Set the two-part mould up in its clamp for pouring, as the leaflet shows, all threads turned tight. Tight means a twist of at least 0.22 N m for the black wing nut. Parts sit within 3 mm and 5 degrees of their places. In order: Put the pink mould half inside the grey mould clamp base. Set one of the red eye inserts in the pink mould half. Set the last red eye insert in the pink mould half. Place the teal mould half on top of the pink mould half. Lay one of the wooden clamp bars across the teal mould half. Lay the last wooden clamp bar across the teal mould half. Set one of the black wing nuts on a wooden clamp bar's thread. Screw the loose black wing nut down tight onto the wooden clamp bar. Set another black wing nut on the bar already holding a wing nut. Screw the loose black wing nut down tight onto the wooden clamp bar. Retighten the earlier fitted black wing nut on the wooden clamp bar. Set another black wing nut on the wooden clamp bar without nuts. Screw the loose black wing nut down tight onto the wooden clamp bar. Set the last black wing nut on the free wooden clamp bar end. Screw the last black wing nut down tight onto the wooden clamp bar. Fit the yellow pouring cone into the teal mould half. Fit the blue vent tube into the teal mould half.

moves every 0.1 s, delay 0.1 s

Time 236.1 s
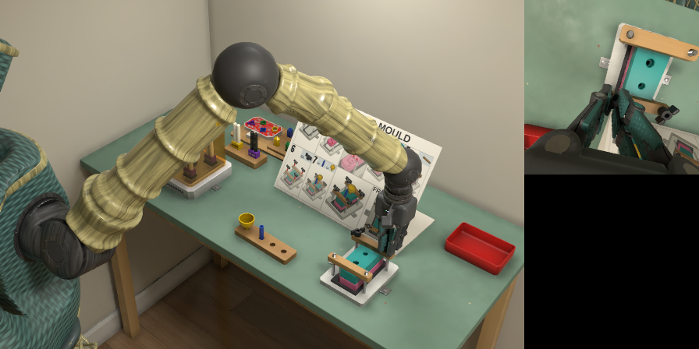C537 R577785553500600500433500574013e493648517

R499500501500558501500
R499500500500559501500
R498500501500558501500
R498500502499558500500
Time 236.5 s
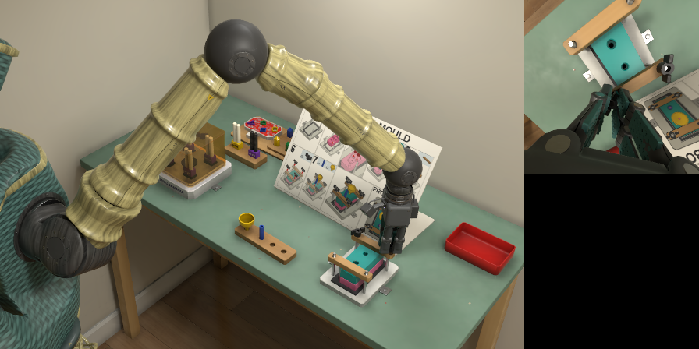C537 R578785553500600501511499599013e488647537

R498500502500558501500
R498501502500558501500
R498501502500558501500
R498501502500559501500
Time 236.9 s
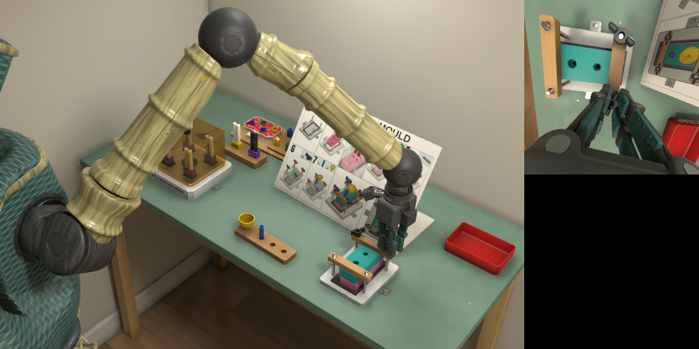C537 R578785552500600501582500557013e484651557

R498501502500559501500
R499501502500558501500
R499501503500558501500
R499501503500558501500
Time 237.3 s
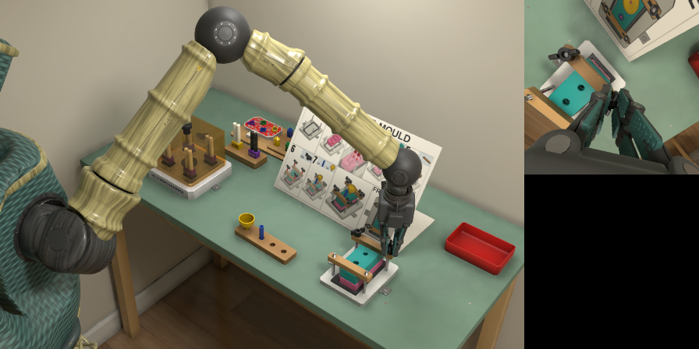C537 R577785552500600500597500474013e480659576

R499501503500558500500
R499501503500558500500
R499501502500554501500
R499501502500534501500
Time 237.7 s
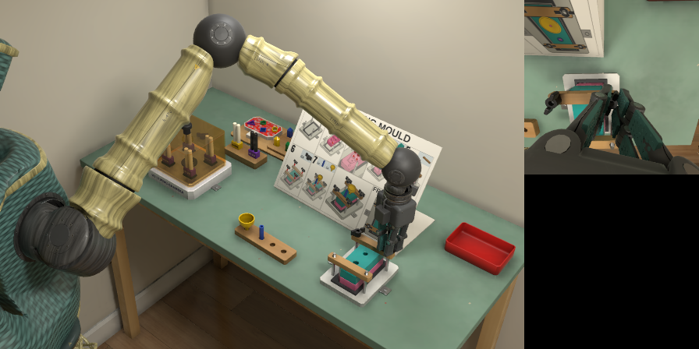C537 R577785552501600500543500410013e478670591

R499501502500513500500
hold
hold
R499501502500500500533
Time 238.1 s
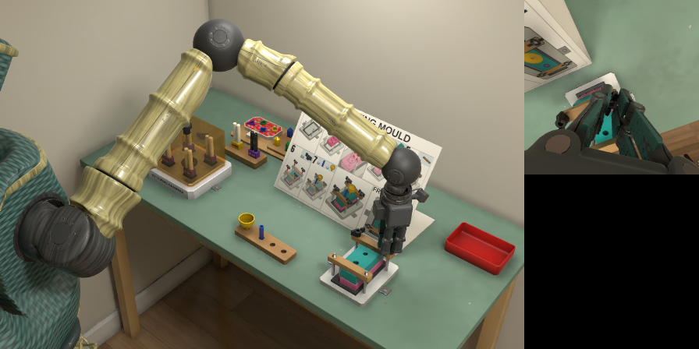C537 R577785552500600500514500401013e477675595

hold
R500500501
hold
R500499500500496500500
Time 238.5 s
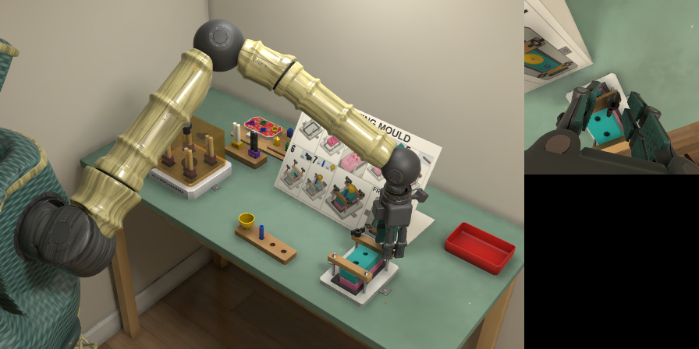C537 R577786553500600500514500401046e477675595

R499500500500475500500e502490489
R499499500500453500500
R499498499500443500500
R499498499500442500500
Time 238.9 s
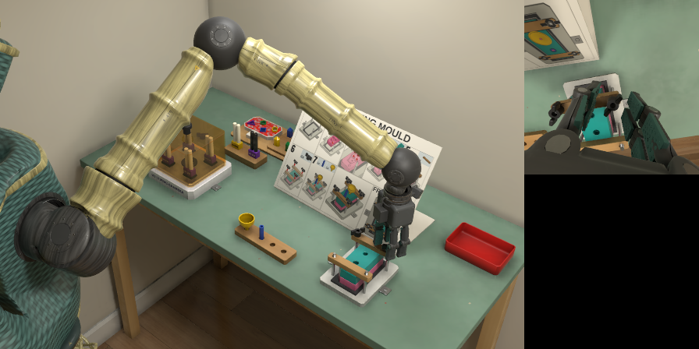C537 R577786553500600500547500412046e478670590

R500499501500441500500
R500499501500441500500
R499499500500441500500
R499499500500441500500
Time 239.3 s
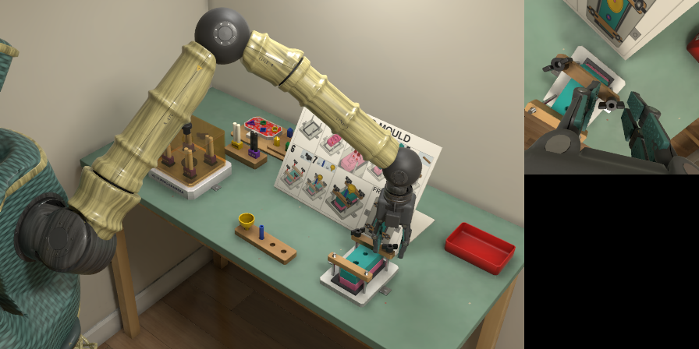C537 R578786553500600500598500479046e481659574

R499499500500441499500
R500499500500441499500
R499499500500441500500
R499499500500442500500
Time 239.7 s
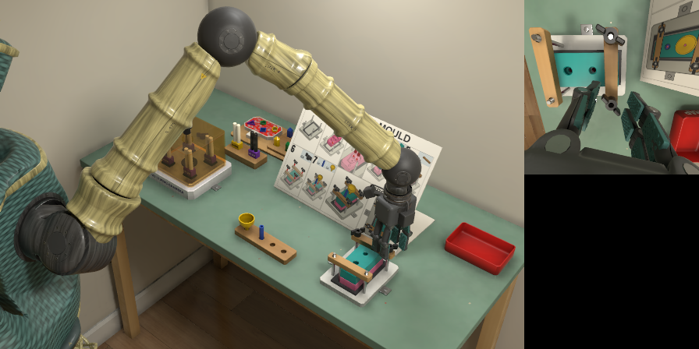C537 R577786553500600500578500563046e484651555

R500500500500442500500
R500500500500441500500
R499499500500441500500
R499499500500442499500
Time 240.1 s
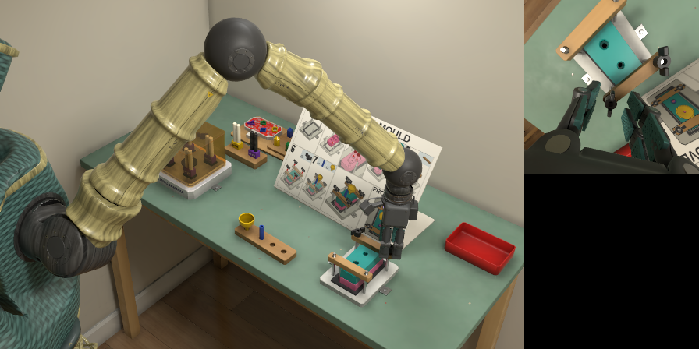C537 R577786553500600500502500600046e489648535

R499499500500442499500
R499499500499441500500
R499500500499441500500
R500500500500442500500
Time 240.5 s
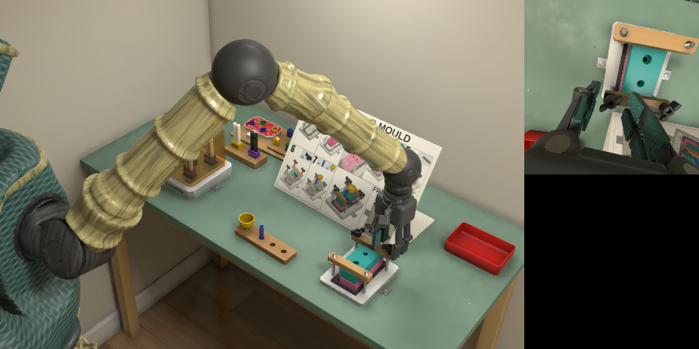C537 R577786553500600500424500565046e494649515

R499500500500442500500
R500499499500442500500
R499499500500444500500
R499500500500447500500
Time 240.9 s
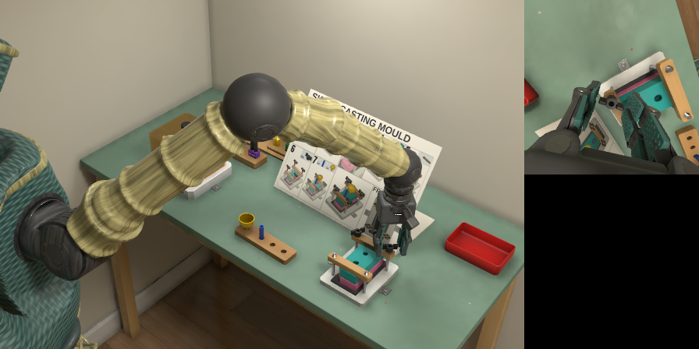C537 R577786553500600500401500484046e499656496

R499500500500449500500e506511482
R499499501500449500500e501502496
R499499502500449499500e500499501
R498499501500449499500e500500501
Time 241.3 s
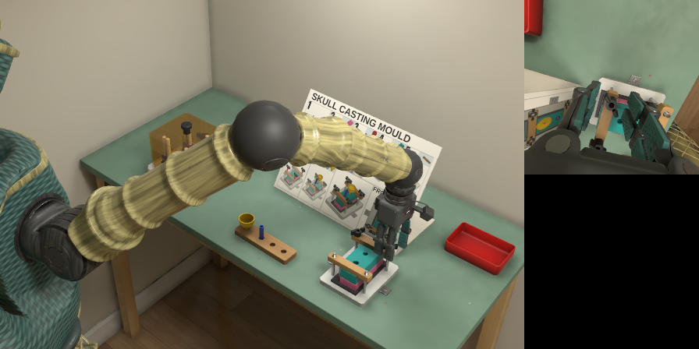C537 R578786553500600500441500419046e502661487

R498498500500454500460e500500500
R498498501500472500460
R499499501500490500460
R500501500500499500468
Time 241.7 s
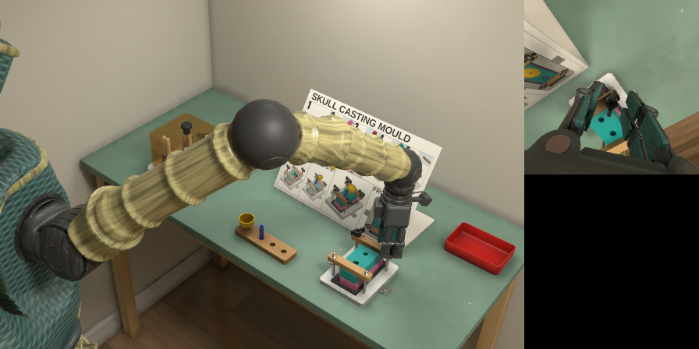C537 R577786553500600500499500400032e502661487

R500501501
hold
R500501502500506500500
R500501501500527500500
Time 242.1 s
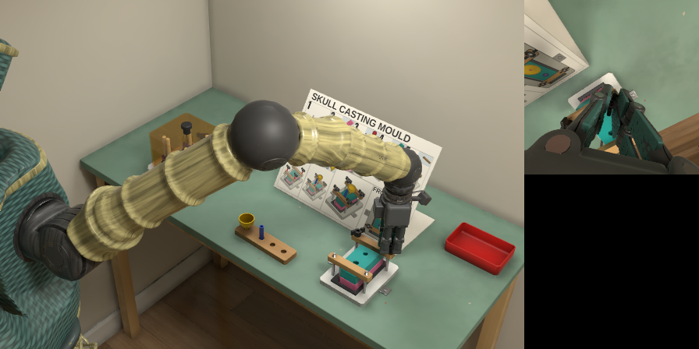C537 R577785553500600500500500400013e502661486

R499501502500548500500
R499501502500558500500
R499501501500560500500
R499500501500561500500
